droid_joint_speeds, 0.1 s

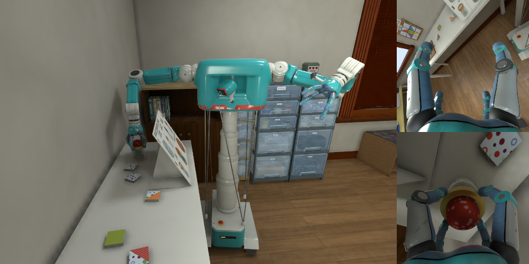R joints -2 87 -26 104 79 -63 117, 295 -546 78, 0 0 -100, -17 -99 0, 72, tips 0 -45 122, 44 0 122, 0 41 122, -41 0 122. L joints 37 66 -13 100 -73 78 -135, 484 302 358, 26 -69 -67, -96 -27 -10, 126, tips 0 73 123, 73 0 123, 0 -73 123, -73 0 123. Torso joints 557. Base. Camera 1360 -109 562, -93 -7 -35, -7 100 -2

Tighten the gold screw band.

[-0.06, 0.19, 0.11, 0.13, 0.16, -0.02, 0.03, 0.38, 0.000, -0.019, 0.000, 0.018, 0.000, 0.000, 0.000, 0.029, 0.000, -0.030, 0.000, 0.000, -0.01, 0.01, 0.01, 0.00, 0.01, 0.00, -0.01, 0.00, 0.000, 0.000, 0.000, 0.000, 0.000, 0.000, 0.000, 0.000, 0.000, 0.000, 0.000, 0.000, 0.000, 0.000, 0.000, 0.00]
